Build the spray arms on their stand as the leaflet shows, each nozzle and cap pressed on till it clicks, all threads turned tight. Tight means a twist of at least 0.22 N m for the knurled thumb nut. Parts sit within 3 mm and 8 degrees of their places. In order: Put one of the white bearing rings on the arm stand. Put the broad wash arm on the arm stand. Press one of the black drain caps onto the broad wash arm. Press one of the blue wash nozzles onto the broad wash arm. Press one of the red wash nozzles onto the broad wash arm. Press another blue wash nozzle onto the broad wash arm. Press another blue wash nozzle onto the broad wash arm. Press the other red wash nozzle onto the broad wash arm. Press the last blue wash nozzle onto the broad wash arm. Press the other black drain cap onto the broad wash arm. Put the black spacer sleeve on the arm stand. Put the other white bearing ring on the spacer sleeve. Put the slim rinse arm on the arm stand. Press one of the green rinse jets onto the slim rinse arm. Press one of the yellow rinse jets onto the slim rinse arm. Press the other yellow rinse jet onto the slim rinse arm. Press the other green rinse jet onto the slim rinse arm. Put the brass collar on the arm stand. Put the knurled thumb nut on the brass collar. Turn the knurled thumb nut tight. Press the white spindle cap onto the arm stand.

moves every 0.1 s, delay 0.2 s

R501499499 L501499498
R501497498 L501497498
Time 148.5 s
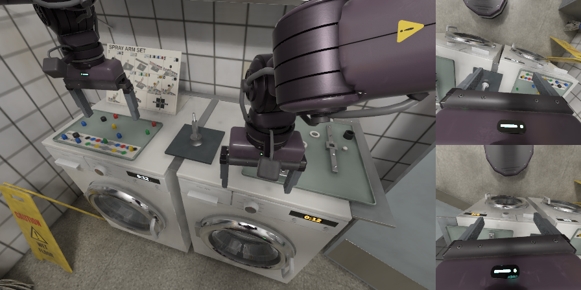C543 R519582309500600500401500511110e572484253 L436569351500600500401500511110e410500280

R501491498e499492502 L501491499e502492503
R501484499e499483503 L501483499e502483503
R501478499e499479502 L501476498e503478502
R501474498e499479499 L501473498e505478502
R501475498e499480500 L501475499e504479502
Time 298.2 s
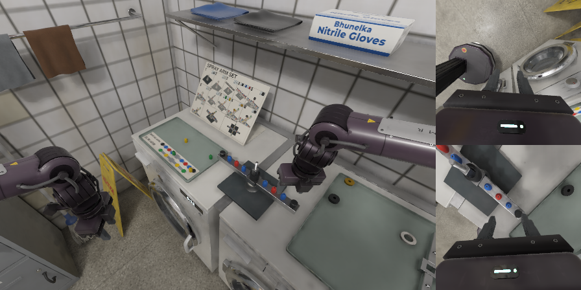C543 R559633338500599515600500502057e611544280 L417652317499600500492500600038e374555265

R549513477498502500500
R550513482497502500500e516504471
R551512486497502500500
R552511490498502500500
R552512491498502500500
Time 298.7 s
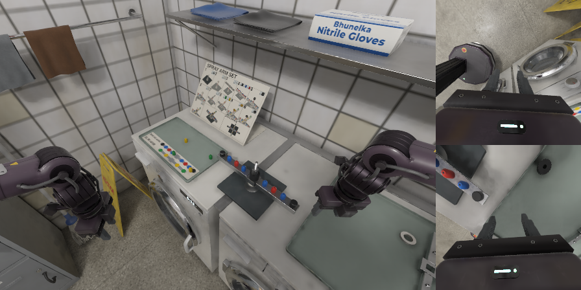C543 R584641325500599511600500498057e625548261 L417652317499600500492500600038e374555265

R553512493498501500500
R553512495498501500500
R553512495498502500500
R552511495498502500500
R552511495498502499500e498500505
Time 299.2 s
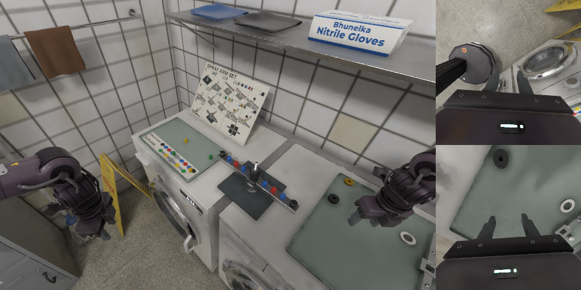C543 R613648321500600507600501496057e629551250 L417652317499600500492500600038e374555265

R552511494498502499500
R552510495498502500500
R550511494498502500500
R539509496
R527505497499501499500
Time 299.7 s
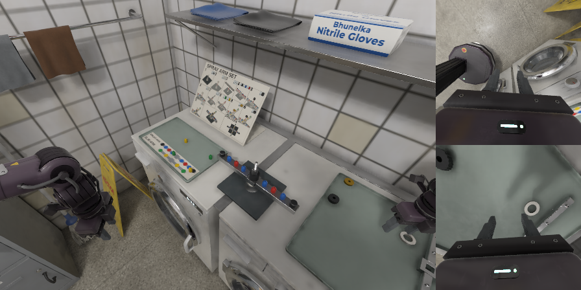C543 R643655318499600502600501492057e628553252 L417652317499600500492500600038e374555265

R514502498
hold
hold
hold
hold
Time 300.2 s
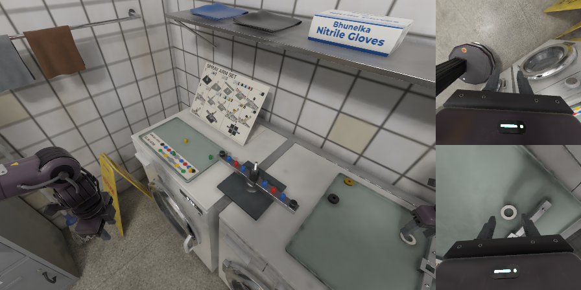C543 R656658317500600500600500490057e626555257 L417652317499600500492500600038e374555265

hold
hold
R498499499
hold
hold
R499499499
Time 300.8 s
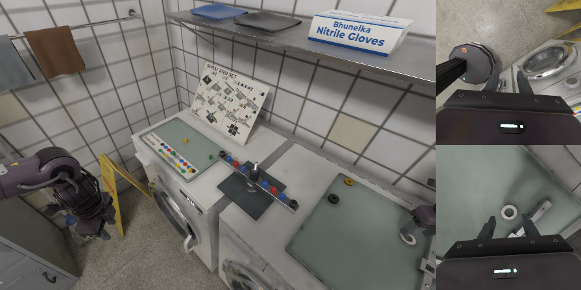C543 R655658318500600500600500490057e627555256 L417652317499600500492500600038e374555265

hold
R500504499
R502512498
R502518498
R500519499
R499514499
R499509499
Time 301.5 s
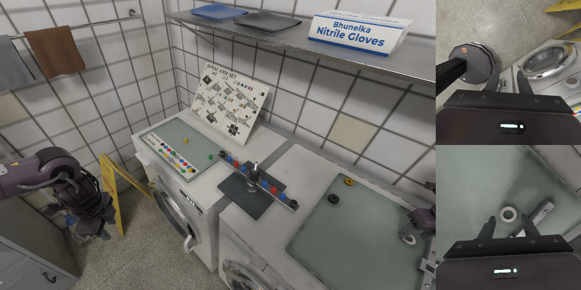C543 R656663317500600500600500490057e626557258 L417652317499600500492500600038e374555265

R500504499
hold
hold
R500500499500500500460
R500500499500500500460
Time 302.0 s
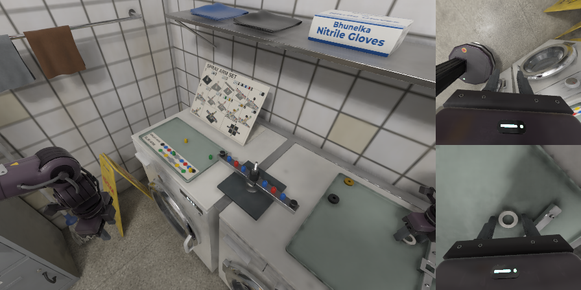C543 R656668318500600500600500490057e625560260 L417652317499600500492500600038e374555265

R499500499500500500460
hold
R499500499500500500460
R500500499500500500460
R499499499
R497492499
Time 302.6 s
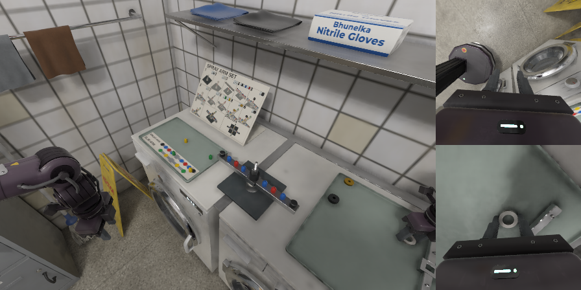C543 R656668318500600500600500490040e625560260 L417652317499600500492500600038e374555265

R493484501
R479480504
R464479507
R456480509
R452481510
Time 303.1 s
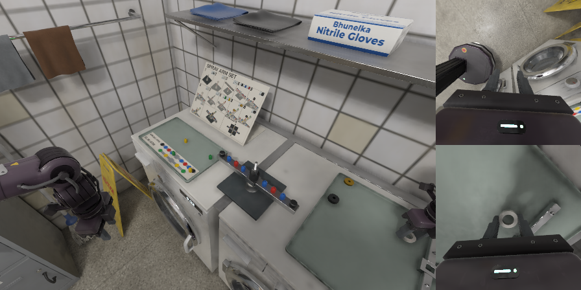C543 R651663319500600500600500490040e626557257 L417652317499600500492500600038e373555265

R451483511
R450484511
R450485511e495493513
R450485510
R450485511
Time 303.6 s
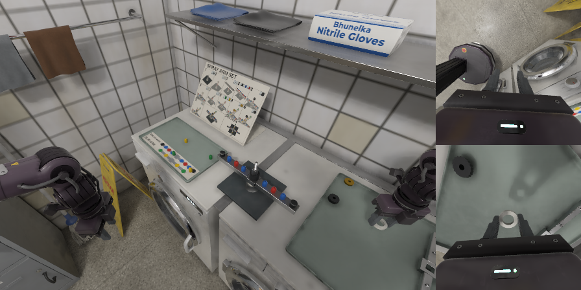C543 R626653325500600500600500490040e627553257 L417652317499600500492500600038e374555265

R451485511
R451485511
R451485511
R451485512e481488528
R452485513e477483530
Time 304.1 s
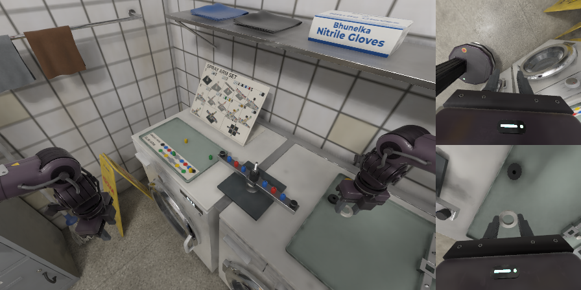C543 R599645331500600500599500490040e622551266 L417653317499600500492500600038e374555265

R452484515e473482531
R453485517e470485531
R455485520e468490530
R456485521e464489529
R458485524e459487528
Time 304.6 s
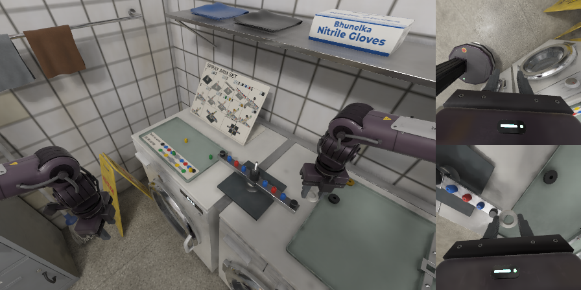C543 R572636340500600500600500490040e610542281 L417652317499600500492500600038e374555265

R460485528e456491526
R461486531e454497524
R462487532e448496522
R465489531e445496518
R470491529e446501514
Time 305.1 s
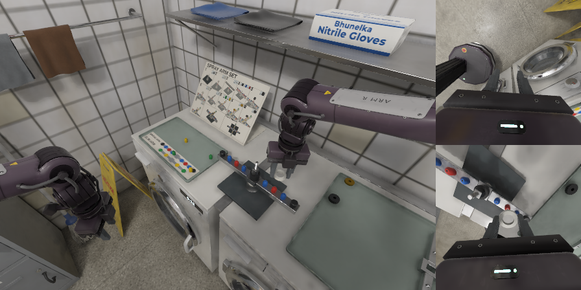C543 R549628354500600500599500490040e588537295 L417652317499600500492500600038e374555264

R480497519
R490504509
R498505502
R501502499
hold
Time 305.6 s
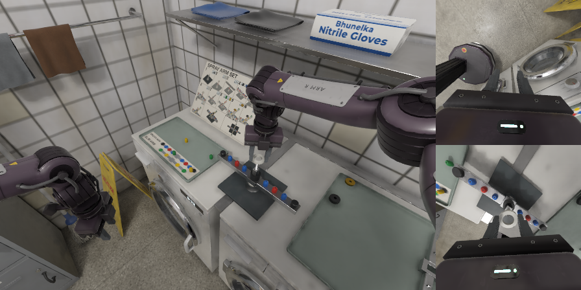C543 R535626367500600500600500490040e567537301 L417652317499600500492500600038e375555264

hold
hold
hold
R503499498
R504500497
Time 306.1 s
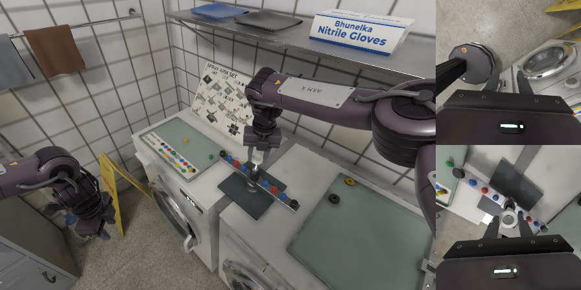C543 R534627368500600500600500490040e566538301 L417652317499600500492500600038e374555264

hold
hold
hold
R501507498
R501514498
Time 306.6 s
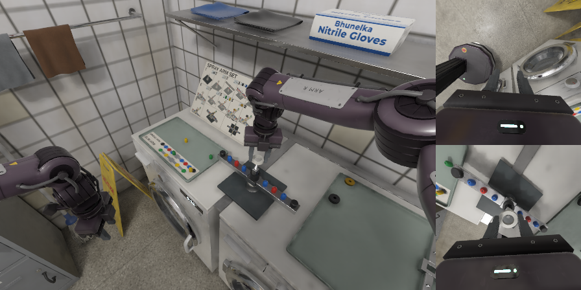C543 R535627367500600500600500490040e566538301 L417652317499600500492500600038e374555264

R501515498
R501512498
R501511498
R501512498
R501511498
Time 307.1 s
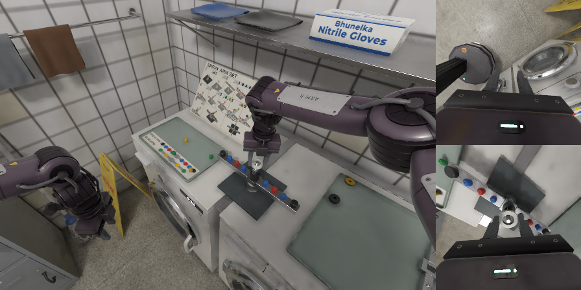C543 R535633367500600500600500490040e566541302 L417652317499600500492500600038e374555264

R501508499
R501507498
R501506498
R501503498
hold
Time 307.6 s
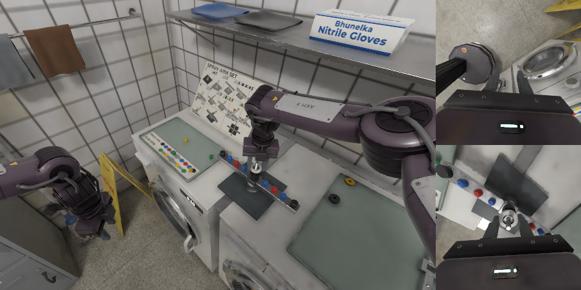C543 R535639367500600500600500490040e565545302 L417652317499600500492500600038e374555264

hold
hold
R501506498
R502513498
R501511498
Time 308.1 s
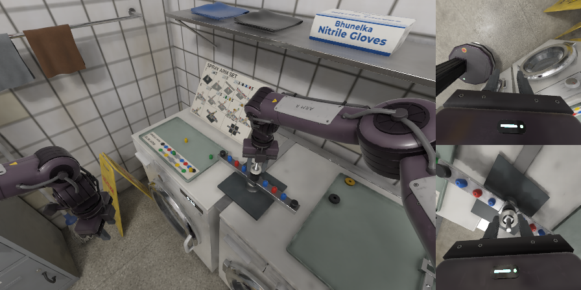C543 R535640368500600500600500490040e565545303 L417652317499600500492500600038e374555264

R501504499500501500515
R501501498
hold
hold
hold
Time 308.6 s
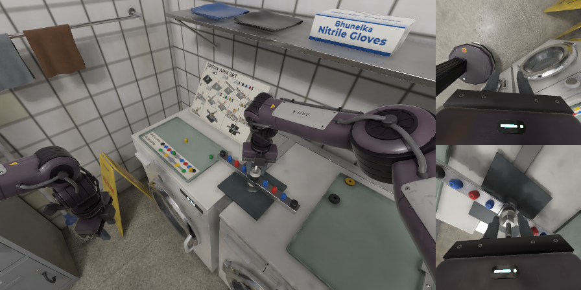C543 R535644368500600500599500489040e564548303 L417652317499600500492500600038e374555264

hold
hold
hold
R501487498
R502475496
R506466490501502501500
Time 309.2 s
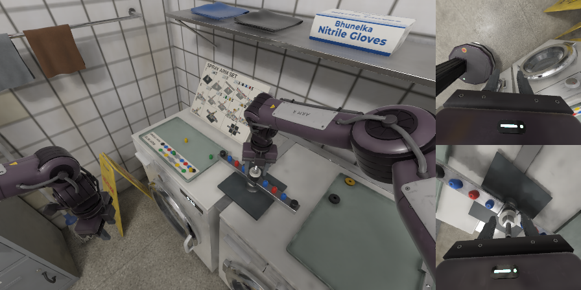C543 R535644367500600499599500489055e564548303 L417652317499600500492500600038e374555264

R511464480500504501503
R519471468500505500500
R524482459500506500500
R527494454499507500500
R527503452499507500500e543497478
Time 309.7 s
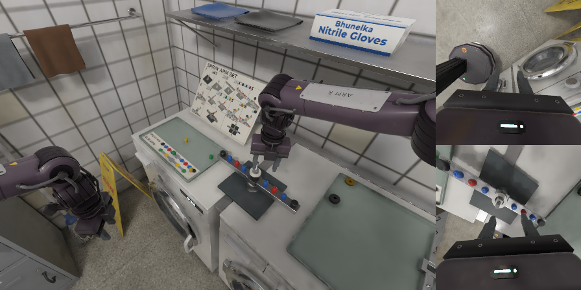C543 R541628357500600501599500483056e579537299 L417652317499600500492500600038e375555264

R528509453499507500500
R530511455500507500500
R534512458500507500500
R537512461499507500500
R540512464499507500500
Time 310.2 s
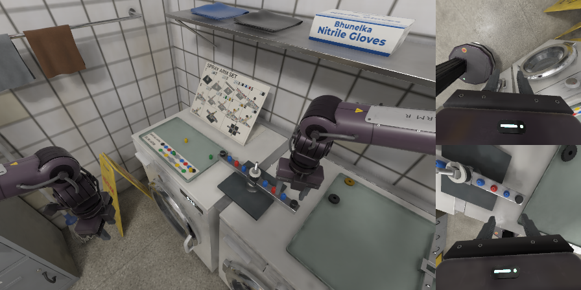C543 R556631333500600501595500470058e604536285 L417652317499600500492500600038e374555265

R543513468500507500500e529507464
R546513472500507500500
R547512475499506500500
R548512478500506500500
R550513481500507500500
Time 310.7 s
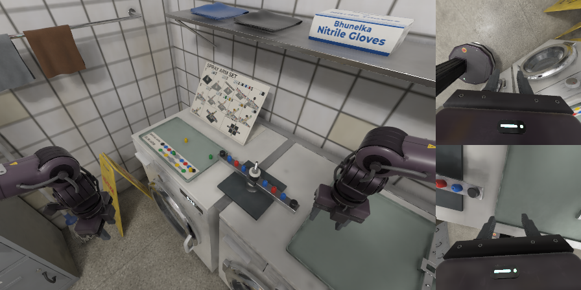C543 R579638316500600500591500458058e622541265 L417652317499600500492500600038e374555265

R551512483500507500500
R551512485500507500500
R550512486500507500500
R550512486500507499500
R551512485500507499500
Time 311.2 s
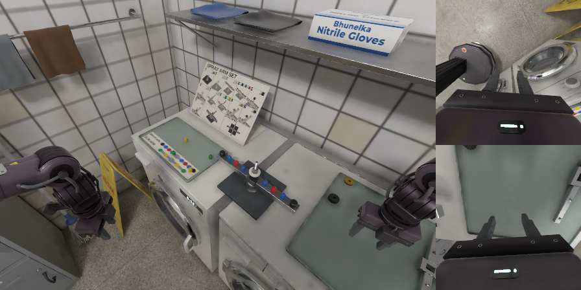C543 R607645307499600500584501446058e630548244 L417652318499600500492500600038e374555265

R551512485500507499500
R550511485500507500500
R550511486500507500500
R550511486500507499500
R548511487500507499500
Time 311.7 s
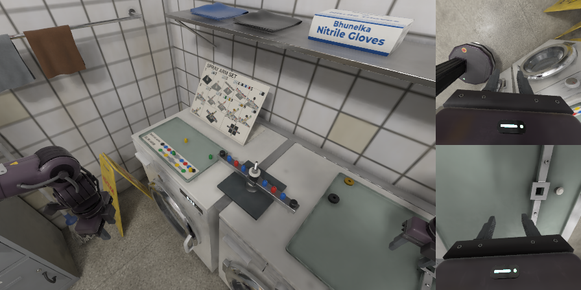C543 R635652299499600500576501435058e632553232 L417652318499600500492500600038e374555265

R538508489500506499500
R526505492500504499500
R513502496501502500500
hold
hold
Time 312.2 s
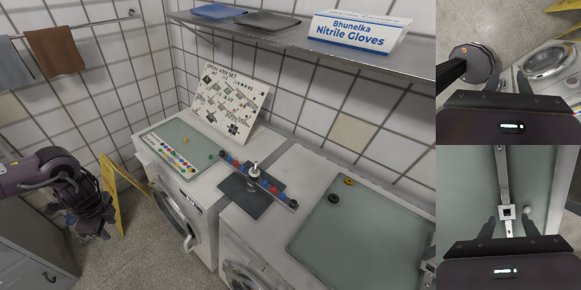C543 R656657294500600500569500428058e632554232 L417652318499600500492500600038e374555265

hold
hold
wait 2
R497499500
hold
hold
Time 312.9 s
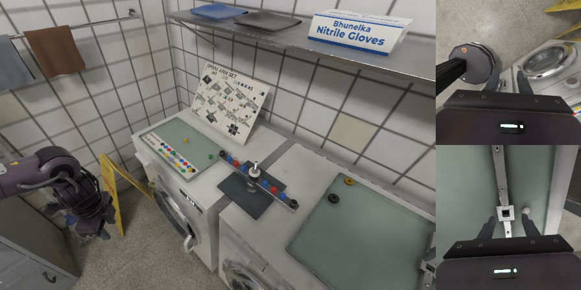C543 R656657294499600500569501428058e632554232 L417652318499600500492500600038e374555265

hold
R499507501
R498516503
R498519503
R499517500500500499500
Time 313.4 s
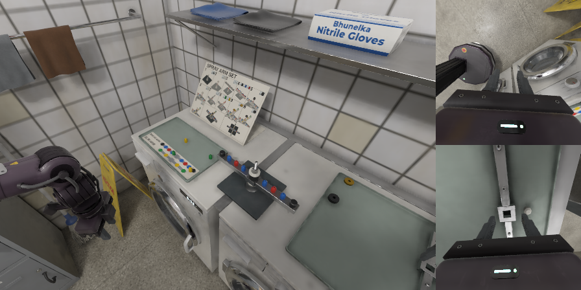C543 R655659295500600500569501428058e632554233 L417652318499600500492500600038e374555265

R499512499
R499507499
hold
R499500498500500500500
R500499499500500500460
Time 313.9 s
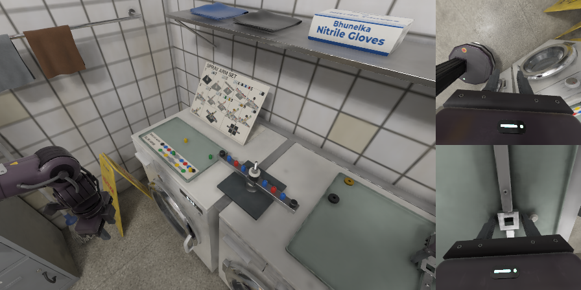C543 R655667295500600500569500428058e631555238 L417652317499600500492500600038e374555265

R500499499500500500460
R499499499500500500460
hold
R499499499500500500460
R499499499500500500490
